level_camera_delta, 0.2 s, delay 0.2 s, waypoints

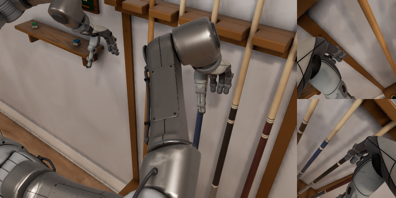R 149 449 595, 7 100 -4, 55 0 84, 85, tips 10 0 134, 25 101 136, 6 102 135, -11 103 131. L -165 492 890, 0 100 0, -61 0 -79, 104, tips 9 10 133, 25 -112 135, 6 -113 135, -11 -113 131. Camera 1625, -1 60 80, 100 1 0

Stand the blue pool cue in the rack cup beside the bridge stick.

R546576499491482474476t502510500i500489500m500489500r500489500 L470500493500500500500
